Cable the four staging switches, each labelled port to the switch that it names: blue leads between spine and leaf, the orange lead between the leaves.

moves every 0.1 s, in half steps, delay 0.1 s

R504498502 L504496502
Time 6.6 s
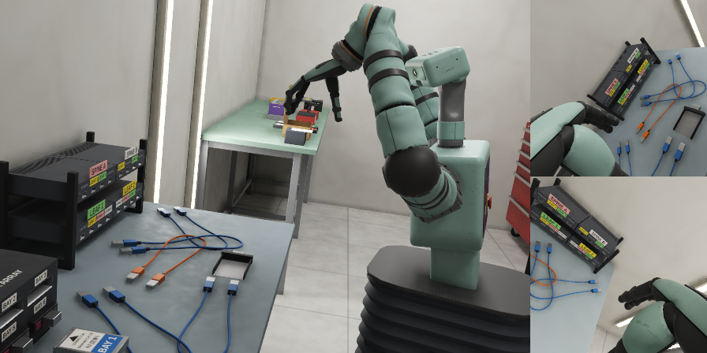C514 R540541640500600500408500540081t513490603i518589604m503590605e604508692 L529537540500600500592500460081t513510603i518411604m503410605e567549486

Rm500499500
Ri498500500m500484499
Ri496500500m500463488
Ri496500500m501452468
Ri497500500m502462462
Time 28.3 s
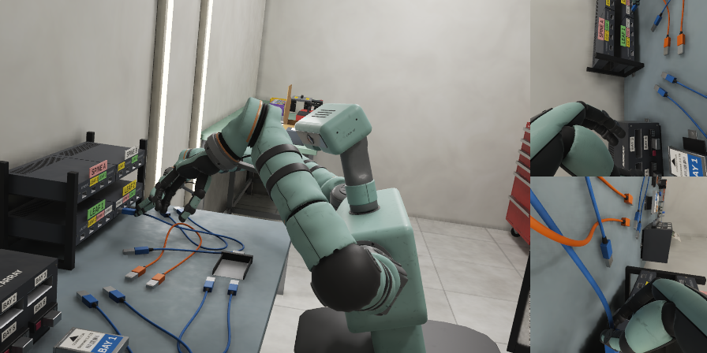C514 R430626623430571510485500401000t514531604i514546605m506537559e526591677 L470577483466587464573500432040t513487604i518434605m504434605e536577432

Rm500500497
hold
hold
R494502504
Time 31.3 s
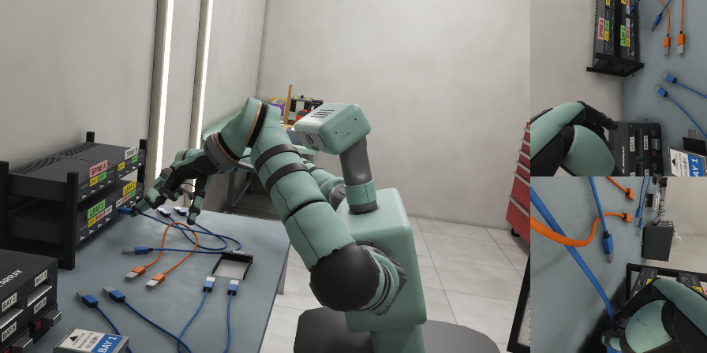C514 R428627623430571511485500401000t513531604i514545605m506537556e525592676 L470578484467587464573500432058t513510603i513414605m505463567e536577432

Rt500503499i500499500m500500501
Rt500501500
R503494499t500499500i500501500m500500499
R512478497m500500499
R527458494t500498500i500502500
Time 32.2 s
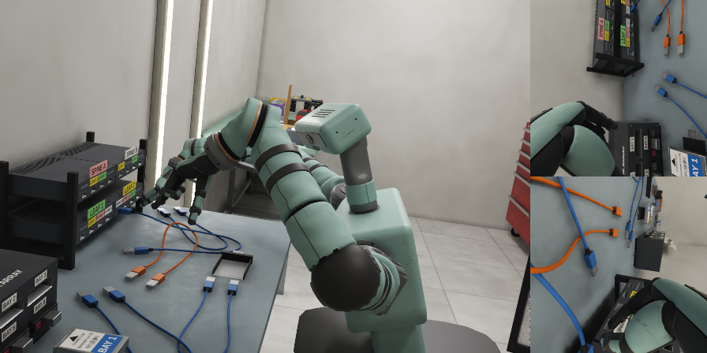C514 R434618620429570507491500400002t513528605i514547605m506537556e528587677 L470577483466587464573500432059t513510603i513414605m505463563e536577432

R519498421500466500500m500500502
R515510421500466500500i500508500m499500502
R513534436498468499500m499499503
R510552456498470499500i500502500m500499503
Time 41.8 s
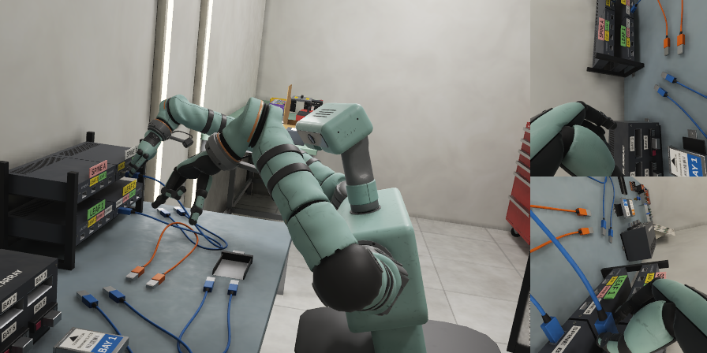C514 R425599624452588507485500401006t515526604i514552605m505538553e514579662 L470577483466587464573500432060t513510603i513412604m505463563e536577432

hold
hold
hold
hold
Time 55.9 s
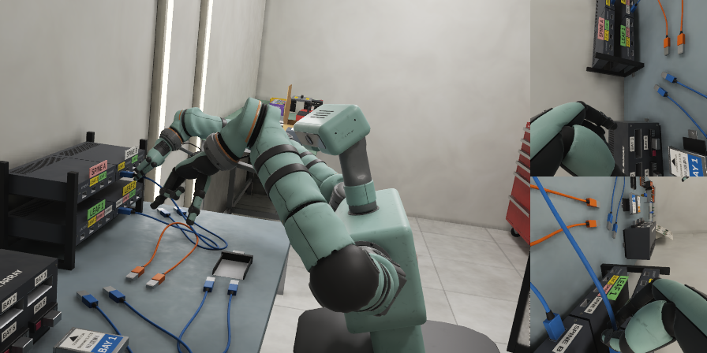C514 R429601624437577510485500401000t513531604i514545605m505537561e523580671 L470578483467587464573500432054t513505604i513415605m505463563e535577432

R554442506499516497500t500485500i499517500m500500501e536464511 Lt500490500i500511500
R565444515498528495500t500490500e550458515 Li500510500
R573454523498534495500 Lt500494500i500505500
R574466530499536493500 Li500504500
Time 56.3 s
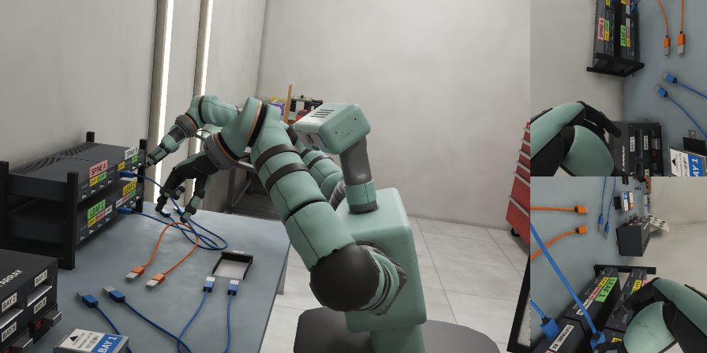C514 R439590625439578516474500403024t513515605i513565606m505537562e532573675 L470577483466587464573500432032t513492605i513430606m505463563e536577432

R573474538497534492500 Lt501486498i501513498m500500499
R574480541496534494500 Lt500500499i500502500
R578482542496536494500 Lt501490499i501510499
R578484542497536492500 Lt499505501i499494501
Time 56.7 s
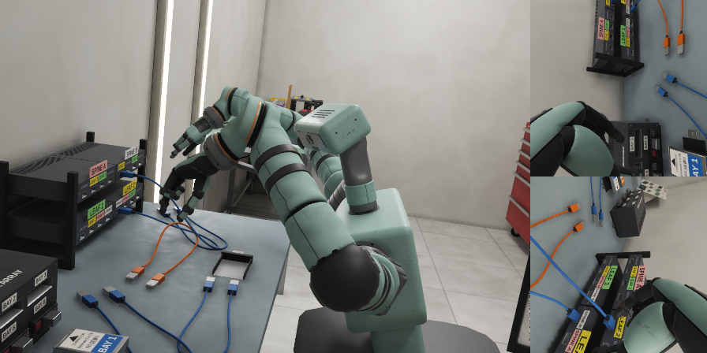C514 R456585633449581530449499414027t513512605i513566606m505537562e546570680 L469578483467587464573500432018t513483604i514440605m505463562e536577432

R576484542497534492500 Lm500500501
R575482543496534494500
R575482543496534494500 Lt500503500
R576484542496536494500
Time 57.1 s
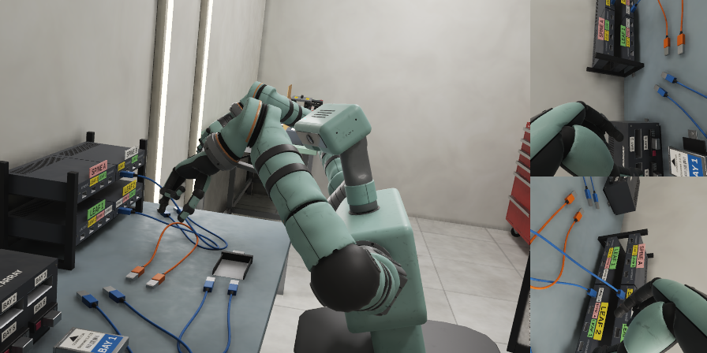C514 R473582643461584539428499431027t513512605i513566606m505537562e559572684 L470578483467587464573500432025t512486605i513435606m505463562e536577432

R573484543495536496500
R571482542495532496500
R562484533497522497500
R548488525499512497500
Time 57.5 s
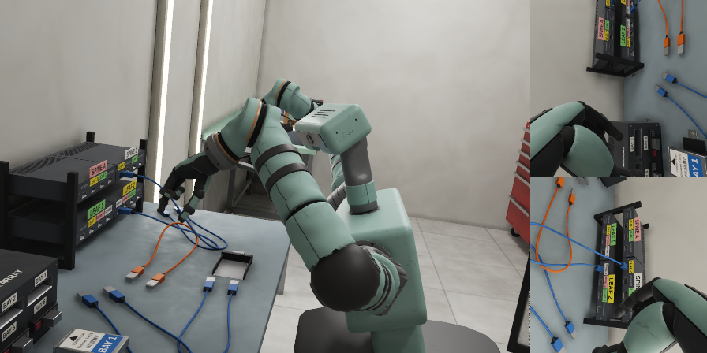C514 R489579653474586544413499451027t513512605i513566606m505537562e569576686 L470577484467587464573500432026t513488605i513434606m505463563e535577432

R526492516
R509496504
R503498499501500498500
hold
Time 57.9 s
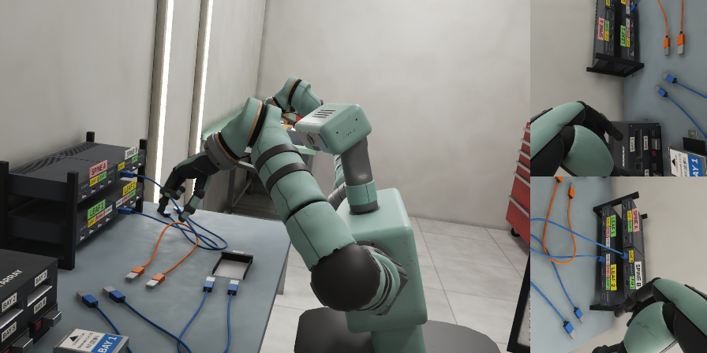C514 R495577656477587545410499456027t513512605i513566606m505537562e573578687 L470577484466587464573500432026t513488605i513434606m505463563e535577432

hold
hold
L504496500
R503496499 L507494499
hold
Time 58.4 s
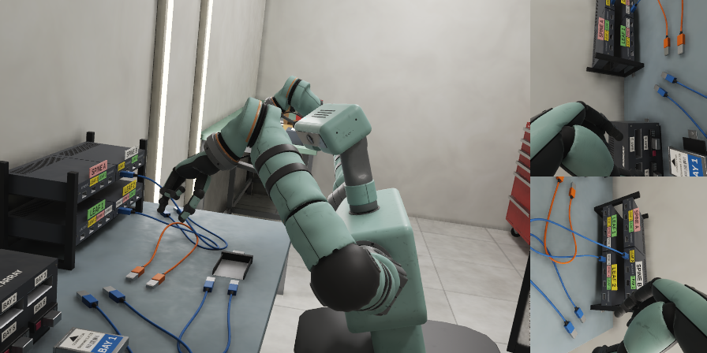C514 R495578656478587545410500456027t513512605i513566606m505537562e573578687 L470577484466587464573500432026t513488605i513434606m505463563e535577432

hold
hold
R504494500 L502494501
R507480499e507480499 L506478501499500502500e506480501
R507460499499500502500e515454496 L509460500e515456500
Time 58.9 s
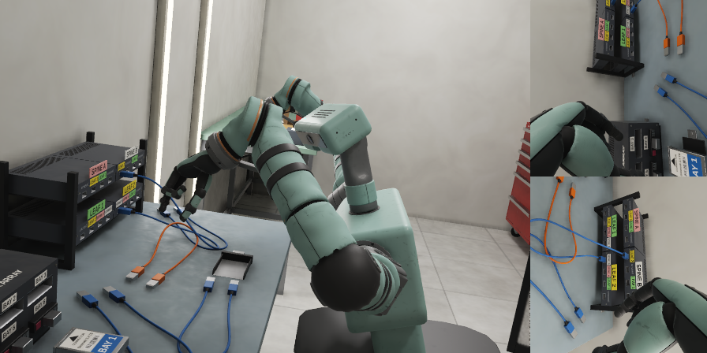C514 R496577656478587545410500456027t513512605i513566606m505537562e573578687 L470577484467587464573500432026t513488605i513434606m505463563e535577432

R510446498e518440495 L510448498501500503500e520440500
R507448499e511440494 L507448499e518438504
R500454500e504444495 L500452500e517436505
R493464501e503452497 L493462501e522434505
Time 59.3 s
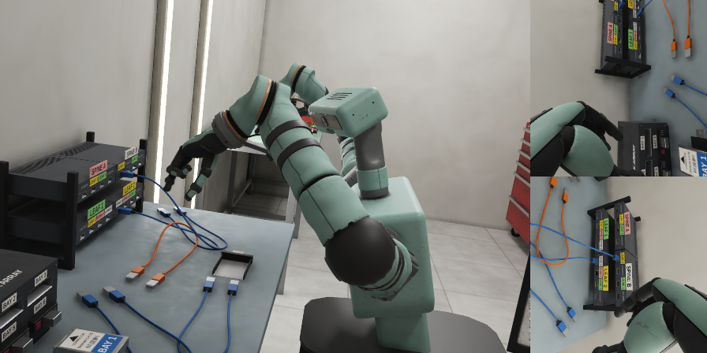C514 R497567656477587545410499456027t513512605i513566606m505537562e576566686 L472567483465586464573501432026t513488605i513434606m505463563e539566432

R493478501e504460500 L493478501499500497500e525438502
R497494501501500498500e497484503 L496494498e514464502
R500502500
hold
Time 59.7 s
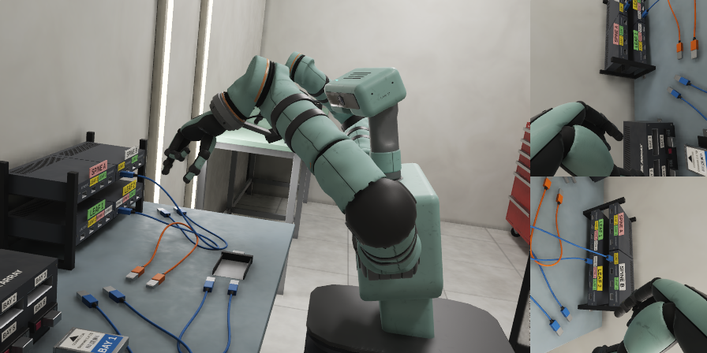C514 R496561656478587545410500456027t513512605i513566606m505537562e577558685 L470561484466587463573500432026t513488605i513434606m505463563e544554433

hold
hold
L504496500
L503496497503498499500
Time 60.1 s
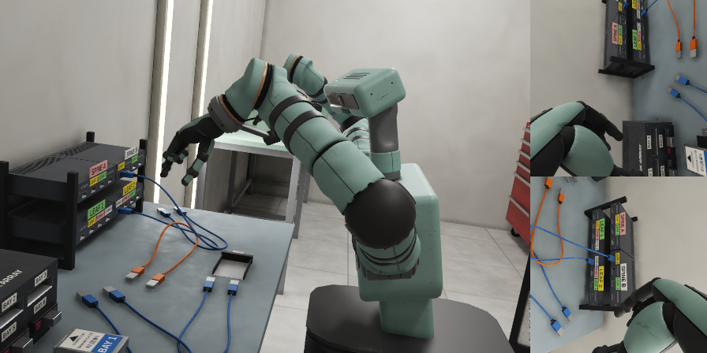C514 R495562656478587545410500456027t513512605i513566606m505537562e576558685 L470562483466587463573500432026t513488605i513434606m505463563e544554433

L503498488507494499500
L499502478512488498500
L496508470518484499500
L494512465523480497500
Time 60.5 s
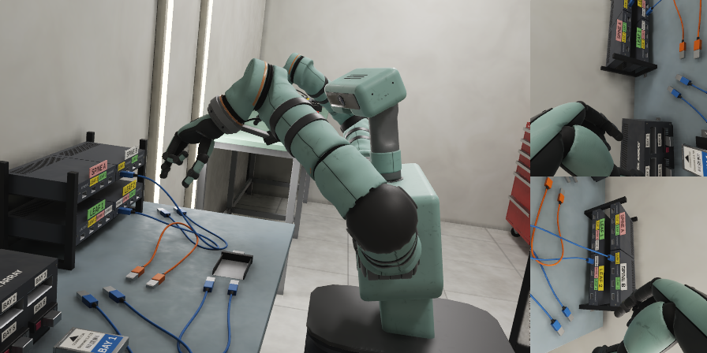C514 R495562656478587545410500456027t513512605i513566606m505537562e577558685 L470562481469589466576502435026t513488605i513434606m505463563e544556432

L490518463529476493500e495542482
L486526468534476491500e486554483
L479534482539478491500e475562487
L473544497539478486500e464566493
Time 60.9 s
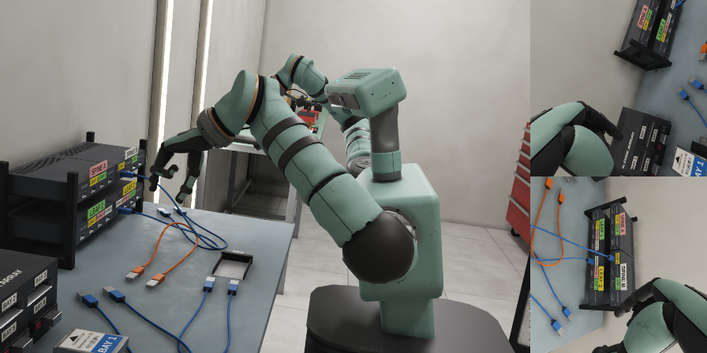C514 R496562656478587545410500456027t513512605i513566606m505537562e577558685 L467567474477596483586512451026t513488605i513434606m505463563e543566428

L467548521540480483500e451562503
L462546547539486480500e433556514
L459544574534490478500e417550531
L458538602528492475500e407540544
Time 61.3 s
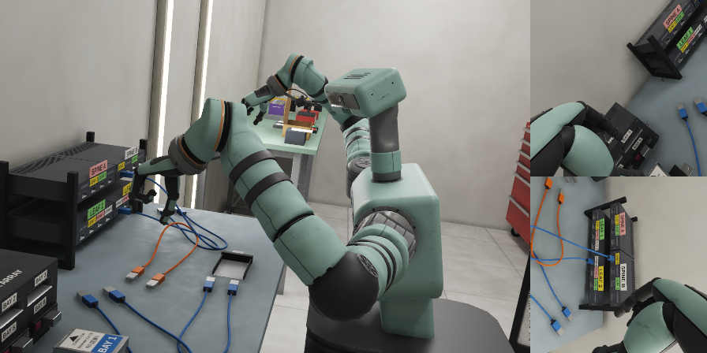C514 R495562656478586545410500456027t513512605i513566606m505537562e576559685 L460578479491599511594512468026t513488605i513434606m505463563e532580428

L465528625523496477500e402518560
L474520639513498480500
L486508647505500483500
L498502650497500488500e416470588
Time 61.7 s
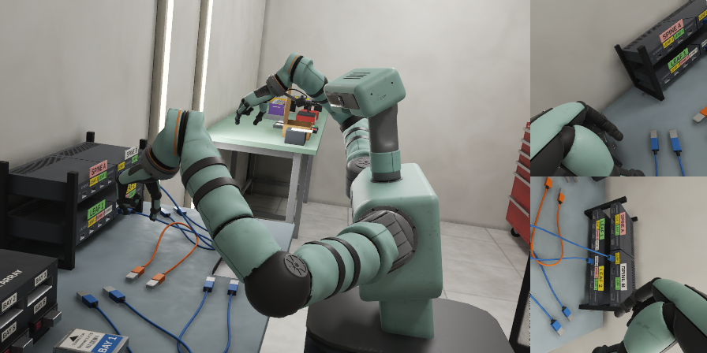C514 R495562656478586545410500456027t513512605i513566606m505537562e577558685 L452586506509596527596499473026t513488605i513434606m505463563e511584441

L508498643490498493500e430452590
L517494632487496499500e446440588
L522492614483496504500e461436585
L525492598482494507500e470440583
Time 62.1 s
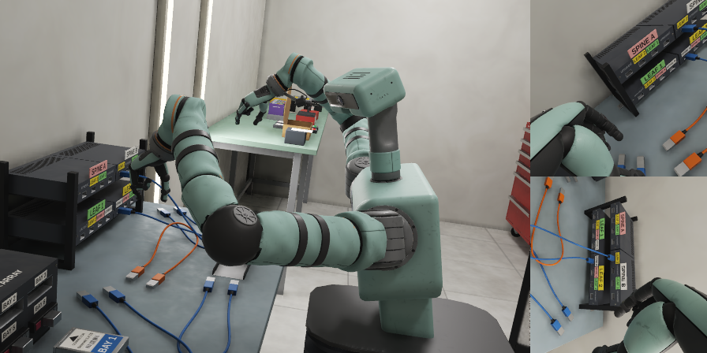C514 R495562656478587545410500456027t513512605i513566606m505537562e577558685 L453587537515597520596490475026t513488605i513434606m505463563e495574460

L522490579482492512500e483440575
L519490561484492513500e492446564
L515490546487494514500e497456551
L511492531490494513500e501466542
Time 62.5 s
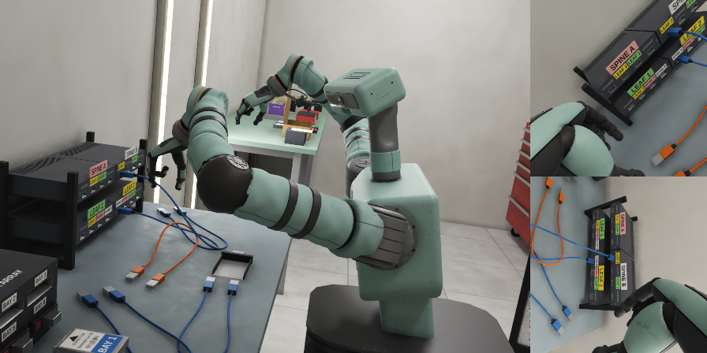C514 R495562656478587545410500456027t513512605i513566606m505537562e577558685 L457586556508600506598494481026t513488605i513434606m505463563e491560477

R503496497 L509492519492496509500e503474528
L507494509496498505500e501488518
Le499498506
hold
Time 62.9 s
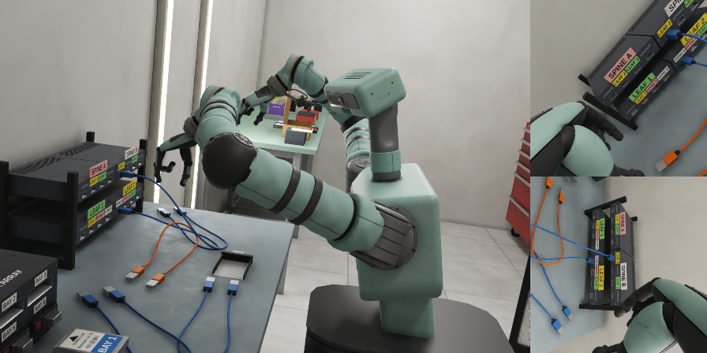C514 R496562656478587545410500456027t513512605i513566606m505537562e577558685 L458585561500600500599500485026t513488605i513434606m505463563e492553484

hold
hold
hold
hold
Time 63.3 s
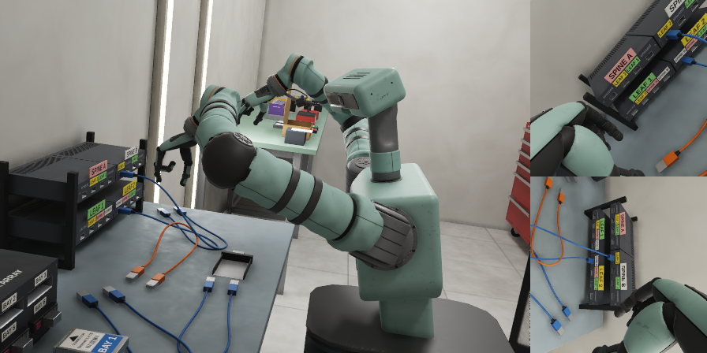C514 R496562656478587545410500456027t513512605i513566606m505537562e577558685 L458585561500600500599500485026t513488605i513434606m505463563e492553484

L502498496
L500498496
hold
hold
L496514500490500502500
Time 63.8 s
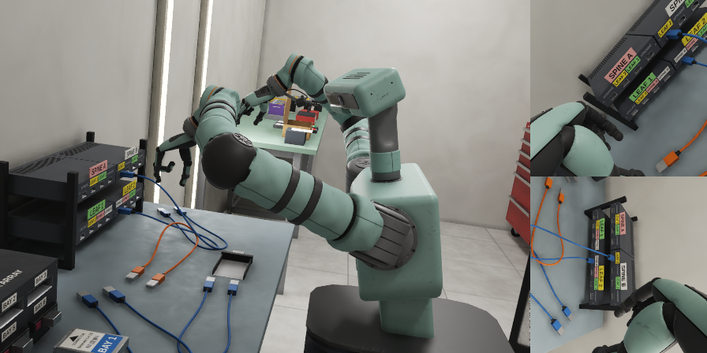C514 R496562656478587545410500456027t513512605i513566606m505537562e577558685 L458585561500600500599500485026t513488605i513434606m505463563e492554484

L488532503481502505500
L482546505473504506500
L478554506469504506500
L475556507466504507500
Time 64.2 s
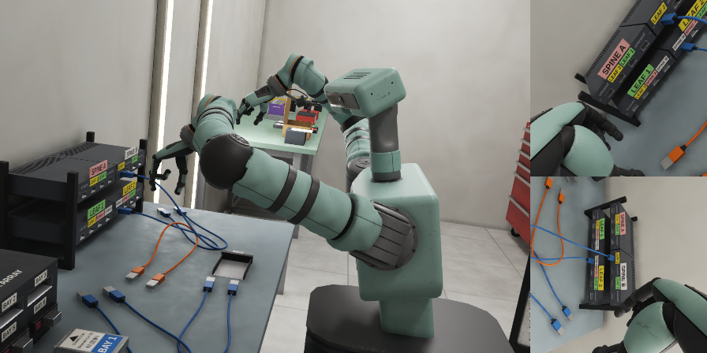C514 R496562656478587545410500456027t513512605i513566606m505537562e577558685 L455591561498599487599500483026t513488605i513434606m505463563e490555489

L476558505466504507500
L478560506466504507500
L480560506466504509500
L481562505466504509500
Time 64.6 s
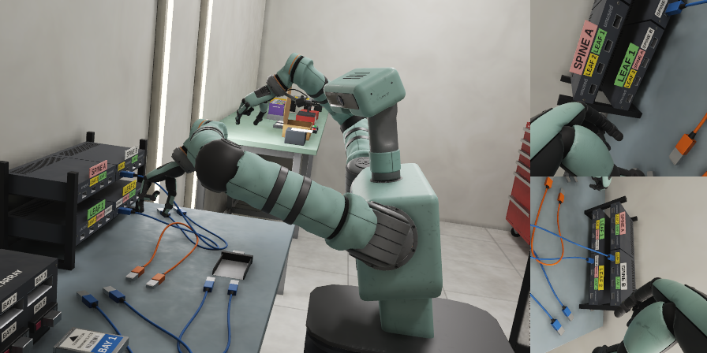C514 R496562656478587545410500456027t513512605i513566606m505537562e577558685 L449605562493592462598500480026t513488605i513434606m505463563e488560500

L483562504466504507500
L488562503468504508500
L492560503470504509500
L495552502480504506500
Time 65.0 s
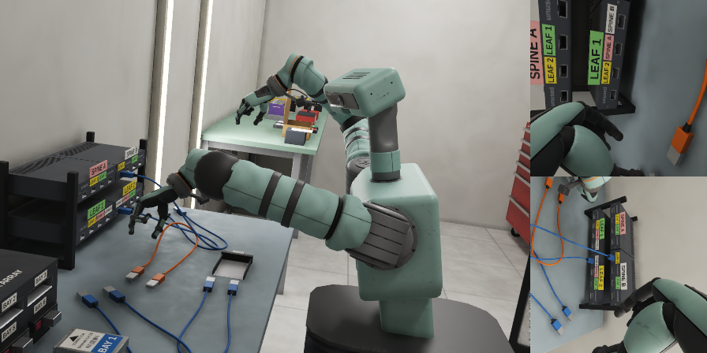C514 R496562657478587545410500456027t513512605i513566606m505537562e577558685 L444619563486578439598500478026t513488605i513434606m505463563e487568512

L500544500489502504500
L503524497
hold
hold
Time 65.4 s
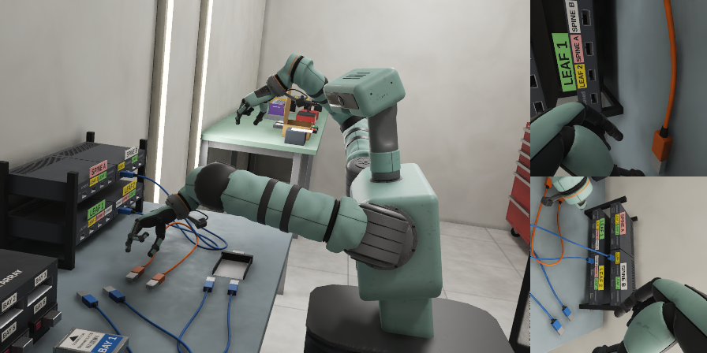C514 R496562657478587545410500456027t513512605i513566606m505537562e577558685 L444629563483571431597500476026t513488605i513434606m505463563e487574518

hold
L503516499t500496500i500504500
L503534497t500494500i500506500
L503538497
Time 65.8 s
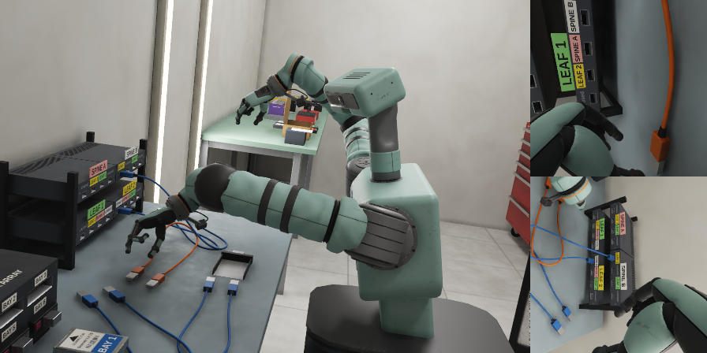C514 R496562656478587545410500456027t513512605i513566606m505537562e577558685 L444630563483571431597501476026t513487605i513434606m505463563e487575518

L503536497t500495500i500507500
L503526497t500496500i500507500
L503512497t500496500i500507500
L503502499t500496500i500507500
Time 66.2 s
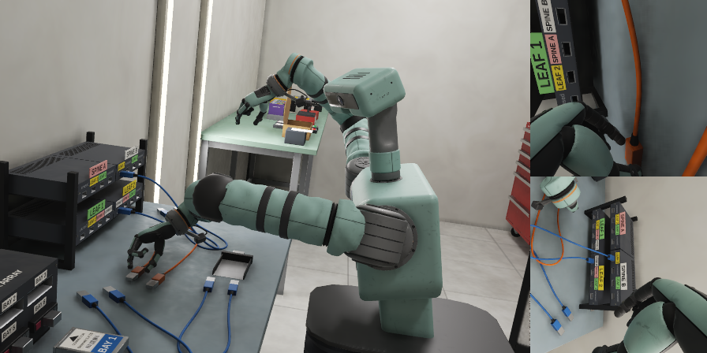C514 R495562656478587545410500456027t513512605i513566606m505537562e577558685 L444639563483571431597500476016t513481605i513442606m505463563e487580519

Lt500495500i501507500
Lt500495500i501507500
Lt500495500
Lt500495498i501508497m500500499
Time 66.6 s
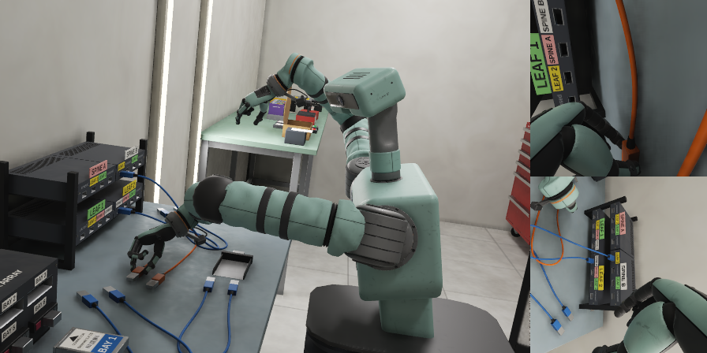C514 R496562656478587545410500456027t513512605i513566606m505537562e577558685 L444639564483571432597500476009t513477605i513448606m505463563e487580519

Lt501489496i502514494m500500497
L502494496498502499500t502483494i503518492
L502470496498508499500m500500497
L503444497500514500500i502515494m500500497
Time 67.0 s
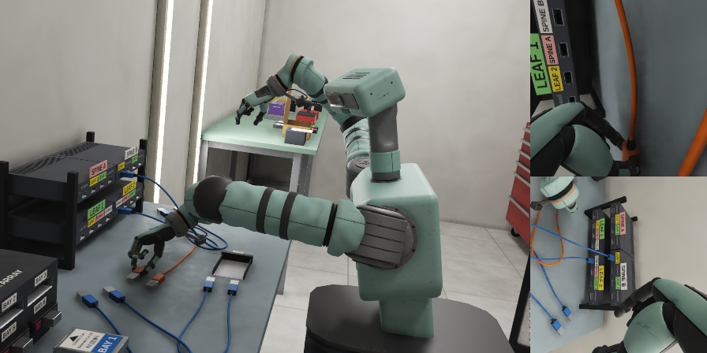C514 R496562656478587545410500456027t513512605i513566606m505537562e577558685 L444639563483570431597500476008t513477604i514451605m505463561e487580519

L506424496501528498500
L506412496501540498500m500500497
L504408495500546500500
L503408497500548500500
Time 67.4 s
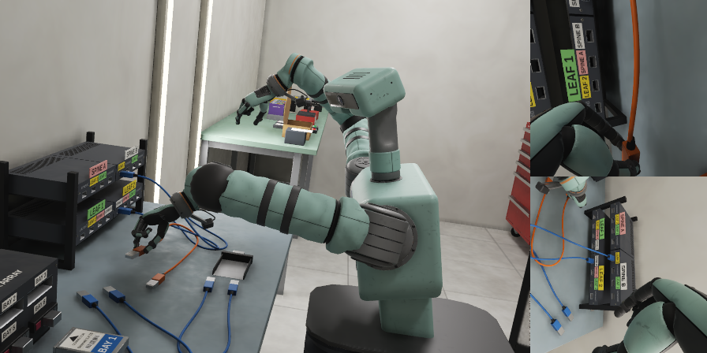C514 R496562657478587545410500456027t513512605i513566606m505537562e577558685 L444624563470571436590499456007t513477604i513451605m505463558e486571509

L501408503500546500500m500500498
L499410508500546500500
L492416523500546500500
L484426537500548500500m500500498
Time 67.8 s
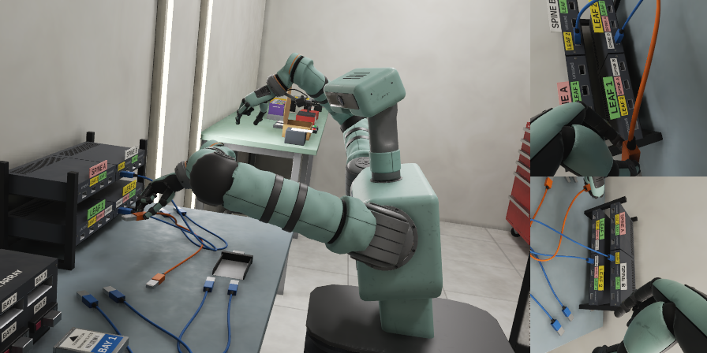C514 R496562656478587545410500456027t513512605i513566606m505537562e577558685 L443604565449571452568499427007t513477604i513451605m505463555e487564495

L474454550500548500500
L465486555502548501500
L464530543502548501500
L465564524500548500500
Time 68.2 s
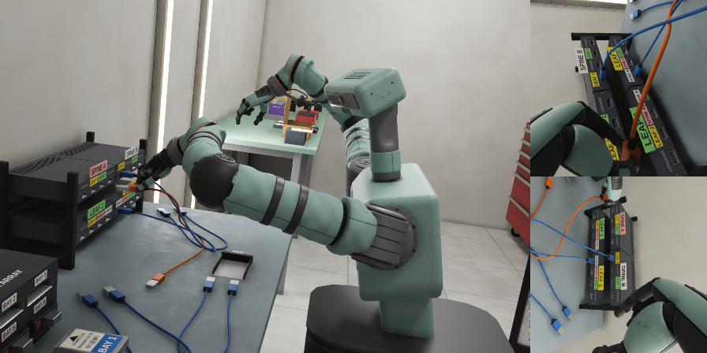C514 R496562657478587545410500456027t513512605i513566606m505537562e577558685 L437594576435571473538499407007t513477604i513451605m505463554e486566494

L471582507500548500500
L475586498502548501500
L477584497501544498500
L481574498501536498500
